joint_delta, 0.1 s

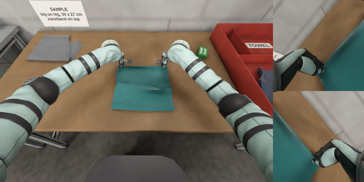R joints 56 27 -34 70 50 -78 55, 659 -156 827, 0 0 -100, 100 7 0, 0, tips 13 29 105, 18 41 105, 4 43 106. L joints 68 27 -56 64 55 -71 69, 662 87 826, 0 0 -100, -100 7 0, 0, tips 13 -31 105, 18 -43 106, 3 -43 106. Torso joints 231. Base. Head 0 49. Camera 145 0 1342, 55 0 -84, 0 -100 0

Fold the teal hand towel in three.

R486515510561517449531499t505540475i495473483m501485492 L502530489565521460544500t506459474i496528483m502515490 B500500500 E501500
